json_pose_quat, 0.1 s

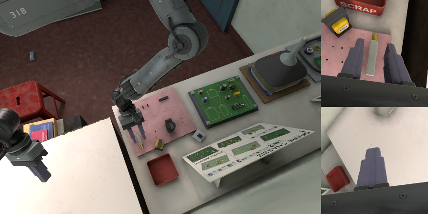R 358 -274 274, 59 -6 -80, -56 -75 -36, 0. L 351 54 77, 66 -10 -75, -15 -99 0, 33. Base. Camera 644 -26 970, -37 24 -90, 56 83 0
{"right": {"position": [0.358, -0.274, 0.274], "rotation": [0.086, -0.885, 0.344, -0.301], "gripper": 0.000}, "left": {"position": [0.351, 0.054, 0.077], "rotation": [0.027, 0.932, -0.069, 0.354], "gripper": 0.033}, "base": [0.000, 0.000, 0.000]}

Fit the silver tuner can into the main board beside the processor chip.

{"right": {"rotation": [0.085, -0.885, 0.344, -0.300]}, "left": {"position": [0.350, 0.055, 0.063], "rotation": [0.030, 0.932, -0.068, 0.354]}}
